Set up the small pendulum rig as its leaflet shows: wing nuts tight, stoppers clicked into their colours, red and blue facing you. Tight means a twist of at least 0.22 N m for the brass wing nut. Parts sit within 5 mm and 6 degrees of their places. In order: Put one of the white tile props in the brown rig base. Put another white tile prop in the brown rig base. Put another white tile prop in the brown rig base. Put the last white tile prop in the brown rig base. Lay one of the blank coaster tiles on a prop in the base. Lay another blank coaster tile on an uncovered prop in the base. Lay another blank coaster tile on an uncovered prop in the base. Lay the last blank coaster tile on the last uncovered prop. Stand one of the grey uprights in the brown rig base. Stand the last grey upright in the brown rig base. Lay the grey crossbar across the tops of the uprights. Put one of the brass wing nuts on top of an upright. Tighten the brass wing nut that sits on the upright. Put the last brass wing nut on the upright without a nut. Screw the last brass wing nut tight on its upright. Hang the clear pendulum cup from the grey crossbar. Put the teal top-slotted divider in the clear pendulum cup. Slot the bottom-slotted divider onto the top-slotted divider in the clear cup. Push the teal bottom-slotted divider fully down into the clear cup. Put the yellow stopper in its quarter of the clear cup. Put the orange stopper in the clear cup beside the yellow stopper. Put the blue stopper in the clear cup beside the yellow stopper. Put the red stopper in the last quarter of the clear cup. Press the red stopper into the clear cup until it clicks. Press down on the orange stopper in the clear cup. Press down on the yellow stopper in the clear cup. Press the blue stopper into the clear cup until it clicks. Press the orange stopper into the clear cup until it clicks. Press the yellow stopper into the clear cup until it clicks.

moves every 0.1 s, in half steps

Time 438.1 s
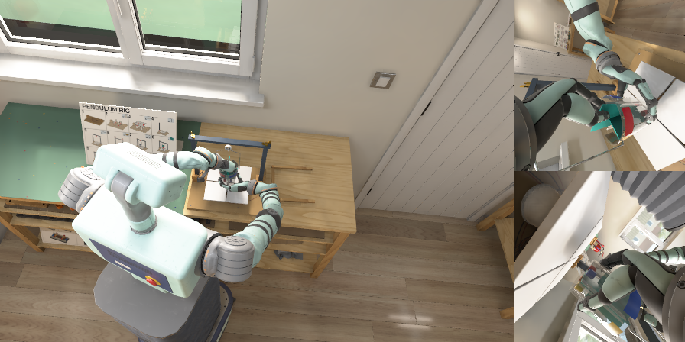C558 R490845459449519584414501448066t512499605i520577606m505578606e526787379 L490824455500589546400497505000t512468604i519458605m505457604e394791431

hold
hold
hold
hold
L498490498
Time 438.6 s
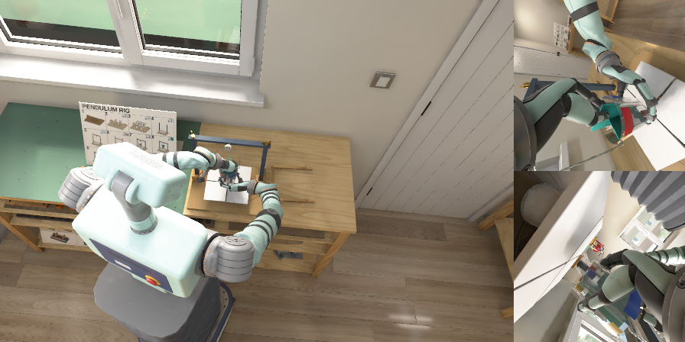C558 R490845459449519584414501448066t512499605i520577606m505578606e526787379 L490824456500589546400497505000t512468604i519458605m505457604e394791431

L498486498
L498484498500498500500
L500484498500496500500
hold
